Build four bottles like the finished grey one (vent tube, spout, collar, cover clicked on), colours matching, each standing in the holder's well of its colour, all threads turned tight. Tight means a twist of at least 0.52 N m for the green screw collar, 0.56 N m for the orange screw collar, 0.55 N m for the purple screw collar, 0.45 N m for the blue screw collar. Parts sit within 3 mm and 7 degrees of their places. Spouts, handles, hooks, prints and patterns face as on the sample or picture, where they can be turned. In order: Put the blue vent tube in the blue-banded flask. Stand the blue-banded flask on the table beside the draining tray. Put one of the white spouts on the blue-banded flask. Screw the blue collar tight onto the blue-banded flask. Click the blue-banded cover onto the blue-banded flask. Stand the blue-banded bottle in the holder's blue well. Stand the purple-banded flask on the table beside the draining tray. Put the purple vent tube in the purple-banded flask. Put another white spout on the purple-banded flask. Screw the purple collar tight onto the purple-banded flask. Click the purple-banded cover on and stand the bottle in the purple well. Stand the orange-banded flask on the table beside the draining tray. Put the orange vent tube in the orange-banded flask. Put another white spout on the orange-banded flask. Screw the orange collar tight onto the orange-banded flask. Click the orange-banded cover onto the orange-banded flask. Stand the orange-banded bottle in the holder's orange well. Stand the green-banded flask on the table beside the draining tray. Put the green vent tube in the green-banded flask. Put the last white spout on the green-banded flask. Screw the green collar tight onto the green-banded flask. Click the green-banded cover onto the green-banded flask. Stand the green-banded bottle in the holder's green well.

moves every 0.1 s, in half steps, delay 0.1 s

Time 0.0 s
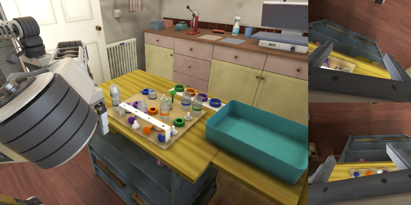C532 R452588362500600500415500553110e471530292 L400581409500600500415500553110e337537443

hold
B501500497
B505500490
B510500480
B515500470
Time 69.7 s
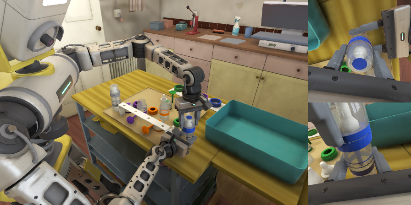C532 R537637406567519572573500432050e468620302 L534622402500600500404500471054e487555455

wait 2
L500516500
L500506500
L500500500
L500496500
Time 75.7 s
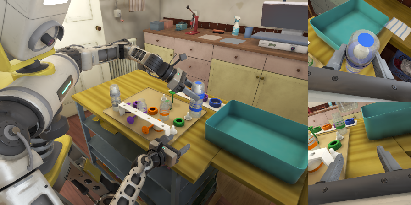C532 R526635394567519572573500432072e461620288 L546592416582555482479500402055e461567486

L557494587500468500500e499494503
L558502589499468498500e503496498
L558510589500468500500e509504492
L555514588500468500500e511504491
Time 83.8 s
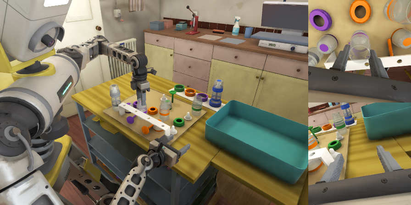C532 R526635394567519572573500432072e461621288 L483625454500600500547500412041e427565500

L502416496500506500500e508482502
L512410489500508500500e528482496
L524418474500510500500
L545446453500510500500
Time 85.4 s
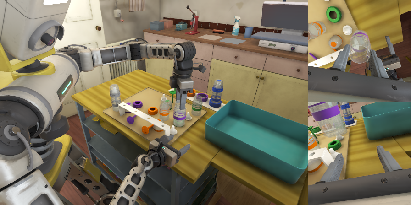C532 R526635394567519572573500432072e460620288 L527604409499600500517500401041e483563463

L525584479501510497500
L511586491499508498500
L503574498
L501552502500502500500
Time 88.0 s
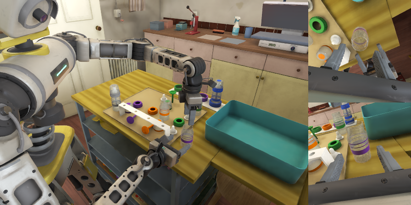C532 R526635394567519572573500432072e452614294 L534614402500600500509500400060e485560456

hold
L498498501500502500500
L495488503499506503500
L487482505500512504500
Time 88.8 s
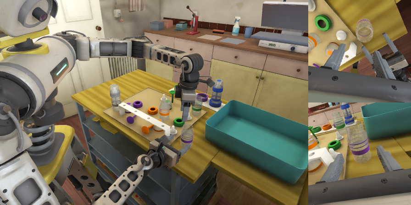C532 R526635394567519572573500432072e451613294 L528611405493600502491501400060e484558458

R537504541 L458512515503536512500
R543506547 L457512513503536512500
R536504539 L457510513501536513500
R525504527500502500484 L460510514500536512500
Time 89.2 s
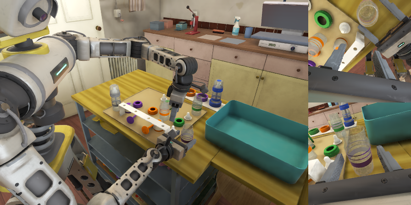C532 R534636403567519572573500432072e457613303 L518613408484599507464501407060e483559461

R512502514 L460510514502538511500
R505500504500500500470 L459510512502538511497
L460510511502536511500
L461510513502536511500
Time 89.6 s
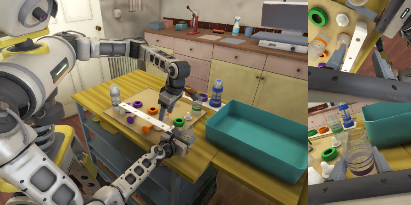C532 R537637405567519572573500432050e458613308 L510616411479597513440498420057e481560463

L460508514502538511500e498486508
R500500500 L460508514502538511500e497480511
L461506513502536511500
R500502500 L460508514502536511500
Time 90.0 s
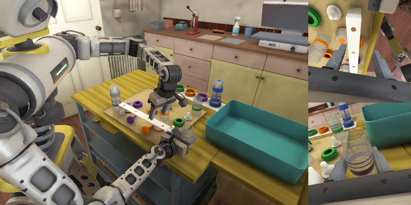C532 R537637405567519572573500432050e459613308 L501618414477595520421493440057e480558466

L460508514503538510500e498484508
L461506516503538510500e500480504
L462504517503536510500e499484505
L460506518503536510497e494496510
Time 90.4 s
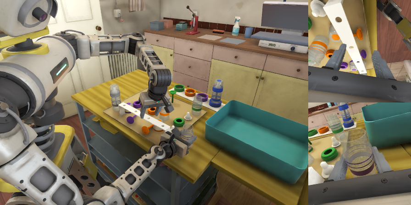C532 R537637405567519572573500432050e458613308 L493619417477593529408488464057e480555467

L461506520504538507500e495496507
L461506520504538507500e499482505
L462506522504536507500e499480503
L461506525506536506500e497488506
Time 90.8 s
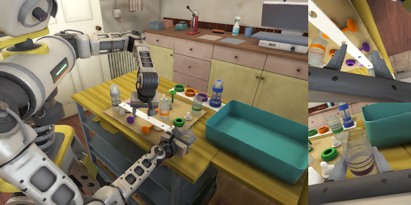C532 R537637405567519572573500432050e458613308 L484620421481591537402484490054e479553469

L463506528507538505500
L462508531507538505500
L462512534506538503500
L463518535507536500500
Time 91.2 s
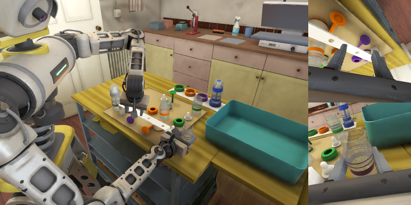C532 R537637405567519572573500432050e459613308 L477622426489588545403480514054e478552470

L466532533506532499500
L471546530505526497500
L481546520503516498500
L491536508
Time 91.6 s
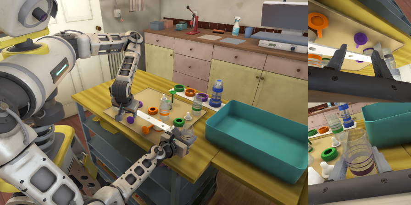C532 R537637405567519572573500432050e459613308 L470628434501586550409480536054e475555473

L497520502500502500500
hold
hold
hold
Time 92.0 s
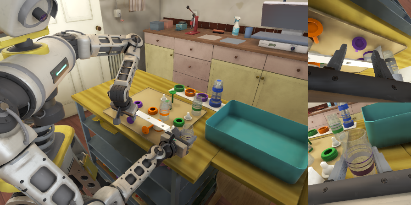C532 R537637405567519572573500432050e459613308 L468633435503586551410480539054e475558473

L502514508500498500500
L503530517500496500500
L501544525
L502548527
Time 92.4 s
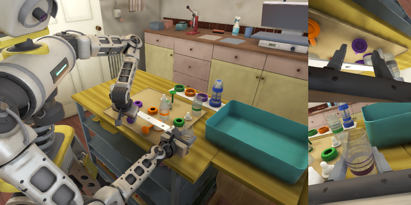C532 R537637405567519572573500432050e459613308 L468637437502586551409480537054e474559474

L501538522
L500524516
L500512507
hold
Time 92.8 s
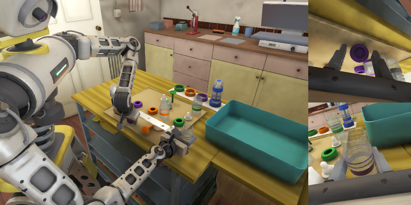C532 R537637405567519572573500432050e459613308 L469644441502586551409480537054e471562476

hold
L500500500500500500482
hold
hold
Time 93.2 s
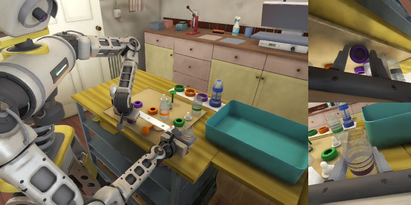C532 R537637405567519572573500432050e459613308 L468645441502586551409480537042e471562476

hold
hold
L500500500500500500496
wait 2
L499490491
L495478480
L489472453
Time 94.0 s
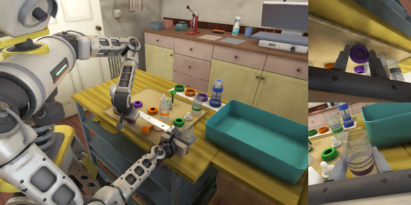C532 R537637405567519572573500432050e459613308 L468644440502586551409480537039e471562476

L482470429
L479472420
L479470424498498501500e541512430
L489456444491496501500e532474459
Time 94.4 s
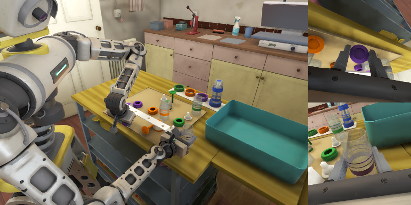C532 R537637405567519572573500432050e458613308 L465638428502586551409480537039e478565466

L503438461481494504500e514442501
L521428469472490507500
L539428471467488507500
L551438473466488508500
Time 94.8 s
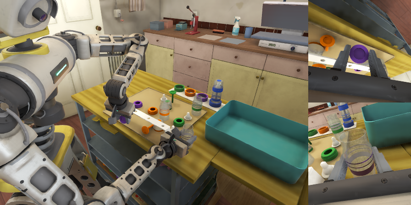C532 R537637405567519572573500432050e459613308 L466624417497593537408483535039e482556464

L559448475463488508500
L565458476463490508500
L567464480462490506500
L568470482464490505500
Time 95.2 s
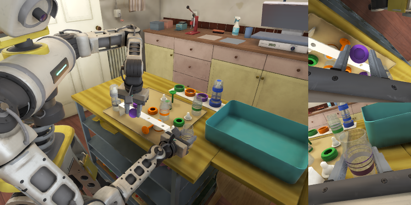C532 R537637405567519572573500432050e459613308 L479613411489599510406487532039e474549475

L568472482464490505500
L568476482464490505500
L569478483462490506500
L572478484463490503500
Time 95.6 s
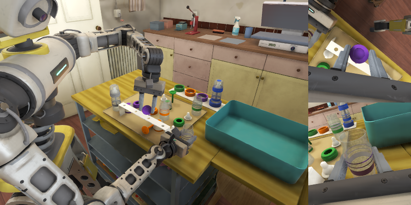C532 R537637405567519572573500432050e459613308 L494607408486597482404491527039e468549481

L574478485463492503500
L576478484463492503500
L579480485463492503500
L583482484463494503500
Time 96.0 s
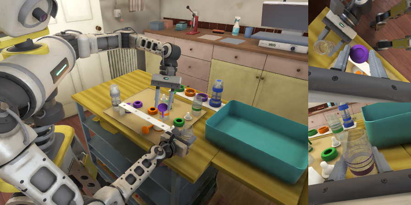C532 R537637405567519572573500432050e459613308 L510602404485588455403495523039e467553481

L586484485463494503500
L586492485466494501500
L578502487472494500500
L553514492481496499500
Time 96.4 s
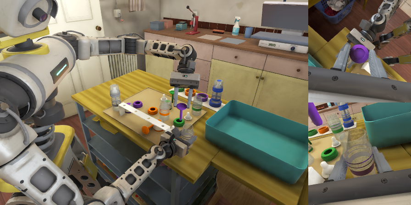C532 R537637405567519572573500432050e459613308 L528599401485572433402499520039e472559475

L529520495488496500500
L511516498
hold
hold
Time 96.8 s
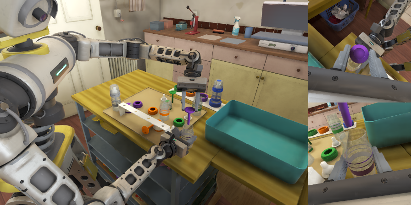C532 R537637405567519572573500432050e459613308 L534602400487567427402500518039e475563471

hold
L501516502
L501534502
L500552500498500501500
L500560500
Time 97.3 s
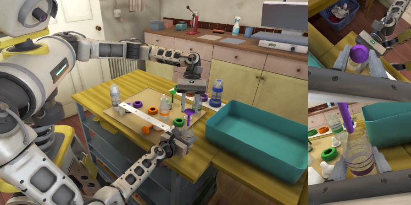C532 R537637405567519572573500432050e459613308 L533605401487567427402500518039e475564470

L500562500
L500554500
L500540500
L502524499501500502515
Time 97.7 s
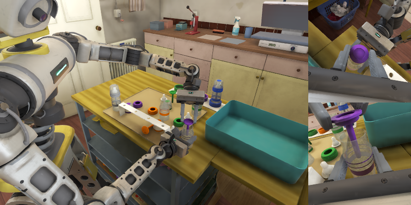C532 R537637405567519572573500432050e459613308 L533617400487567427402500518039e475570468

L502512499
hold
hold
hold
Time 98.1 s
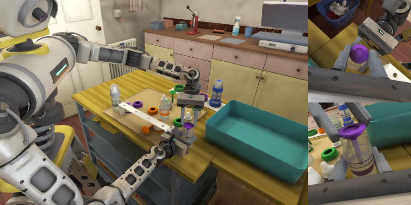C532 R537637405567519572573500432050e459613308 L534621400486567427402499518039e475571467

hold
hold
hold
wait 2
L501484502503498498500
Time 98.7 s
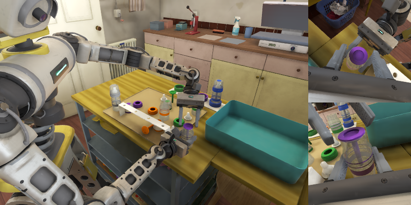C532 R537637405567519572573500432050e459613308 L534621400486567427402499518054e475571467

L499470503510496497496
L497460511521494497500
L490460519529490497496
L483480531532486495500
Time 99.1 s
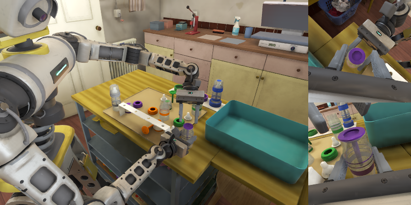C532 R537637405567519572573500432050e459613308 L533617401488571430401500516050e475567470

L479506540535486496497e482458533
L477524541536488498500e489470520
L480532537536488498496e492476514
L479538535537486500500e497484506
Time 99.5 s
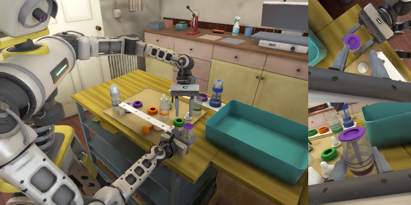C532 R537637405567519572573500432050e458613308 L529615409497588452400500506043e472559476

L482540536537486500497
L481540534535486501500
L481542534536486502497
L481540532532488503500
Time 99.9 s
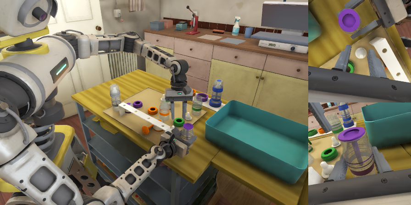C532 R537637405567519572573500432050e458613309 L525623416501596474400500496036e472556477

L484540528527490503500
L489534520520492502500
L493526511514494501500
L496514505507498500500
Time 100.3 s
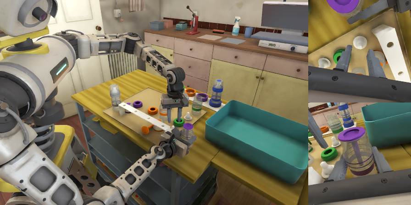C532 R537637405567519572573500432050e458613308 L521632422501600497401500487033e474557475

hold
hold
hold
L502510499
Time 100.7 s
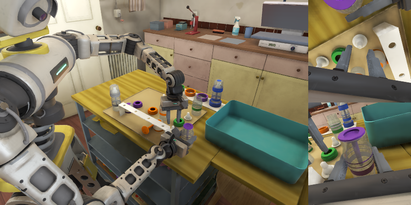C532 R537637405567519572573500432050e458613309 L521634423501600500401501486033e474557474

L500522500
L500532500501500502500
L499534498
L499526498
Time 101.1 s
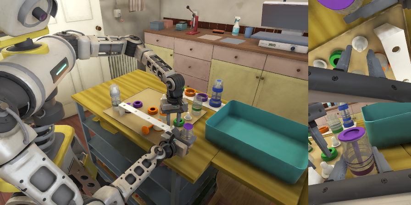C532 R537637405567519572573500432050e458613309 L521639423500600500401500486033e474559473

L500518500
hold
hold
hold
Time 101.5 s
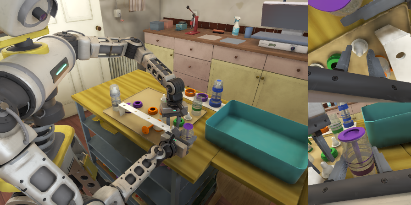C532 R537637405567519572573500432050e458613309 L521642423500600500401500486033e475561472

L501500502500500500477
hold
hold
L500500500500500500496
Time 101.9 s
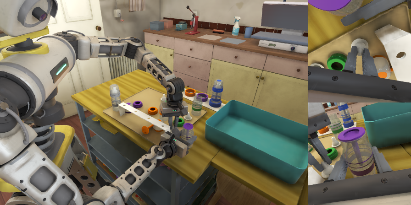C532 R537637405567519572573500432050e458613309 L521642423500600500401500486013e475561472

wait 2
L500486500
L500468500500498500500
L502442499500494500500
L504420495500488500500
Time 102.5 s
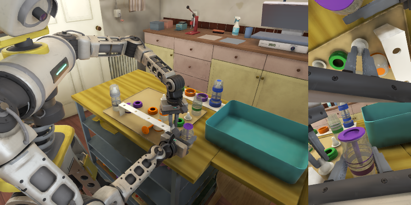C532 R537637405567519572573500432050e458613309 L521639423500600500401500486013e475560473

L508404486500482500500e507454500
L514400476500478500500e515454489
L525404463500476500500e524456474
L533414449501474502500
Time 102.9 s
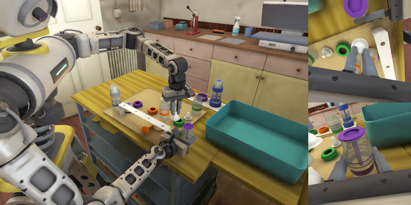C532 R537637405567519572573500432050e458613308 L523617419500600500404500472013e475551473

L540432438501474502500
L543456431500476500500
L536498442499480498500
L524536461500484500500
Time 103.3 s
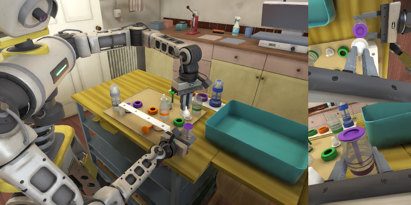C532 R537637405567519572573500432050e459613308 L531604406500600500411500455013e483545462

L512546481500490500500
L505536493
L502520499499498498500
hold
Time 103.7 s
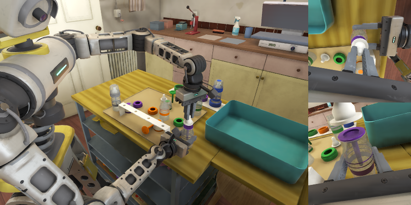C532 R537637405567519572573500432050e459613308 L534613402499600500414500449013e486548455

hold
hold
L501510502
L501518502501500497500
L501518502
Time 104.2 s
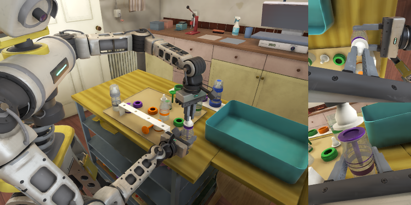C532 R537637405567519572573500432050e459613308 L534613402500600500414500449013e486549456

L501514502502500499515
hold
hold
hold
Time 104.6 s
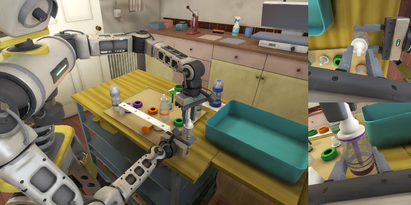C532 R537637405567519572573500432050e459613308 L534617402501600501414501449028e486551455

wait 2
L500482500
L498462501500498500503
L488446516500492500500
L476446535500484500506
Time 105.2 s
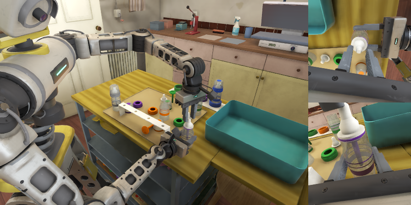C532 R537637405567519572573500432050e458613308 L534614402501600501414501448028e486549456

L461462557500478500500
L448486574498474501504
L440506583498472501500
L436516585501468502505
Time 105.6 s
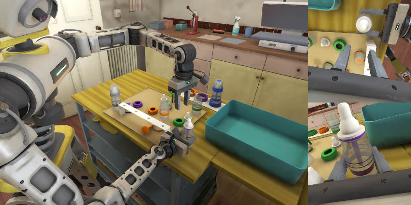C532 R537637405567519572573500432050e459613308 L528605411501600501422502438038e479545468

L438526584501466502500
L440530583501464502505
L440532583500464500500e422506561
L439532582500464500505e418504554
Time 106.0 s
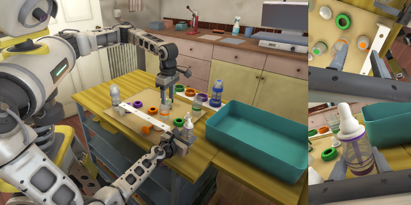C532 R537637405567519572573500432050e459613308 L513609432501600501441501419048e464547484

L440532581498462501500
L440534581499462503505
L441532582501464502500
L441532582500464500505
